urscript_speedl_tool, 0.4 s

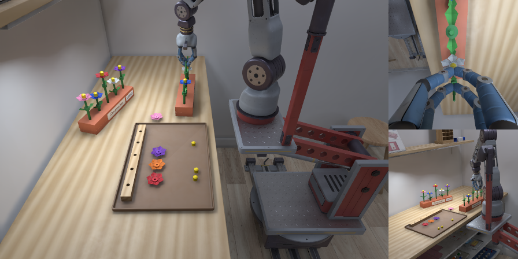R -29 506 1208, 1 98 17, -100 0 4, 0, tips 18 -4 146, 18 8 146, -18 6 147, -18 -6 147. Base. Camera 658, 1 60 80, 100 -1 0

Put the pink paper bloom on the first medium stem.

speedl(in_tool([-0.006, 0.002, -0.034, 0.00, 0.00, 0.00]), a=5)
rq_move(184)
set_thumb([0.000, -0.078, 0.006])
set_index([0.000, 0.079, 0.010])
set_middle([0.000, 0.083, 0.010])
set_ring([0.000, -0.083, 0.010])
set_base([0.000, 0.000, 0.000])
